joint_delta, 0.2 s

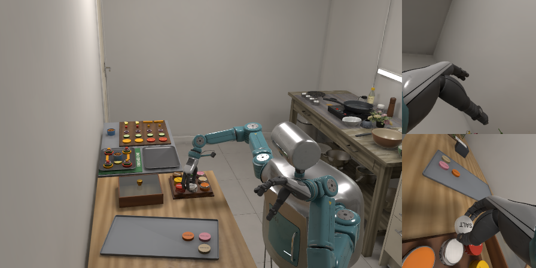R joints 87 119 -83 107 126 -58 -57, 320 -530 80, 0 1 -100, 83 56 1, 44, tips 15 17 125, 24 76 125, 6 76 125. L joints 93 36 -15 144 23 -115 38, 455 260 468, 88 9 -46, -45 -8 -89, 96, tips 15 12 123, 21 -106 124, 4 -106 125. Torso joints 219. Base. Camera 1036 1012 1059, -41 -83 -38, -90 44 3

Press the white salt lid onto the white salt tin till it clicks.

R513519485450527454430486t501516498i499492499m500492498 B500500500
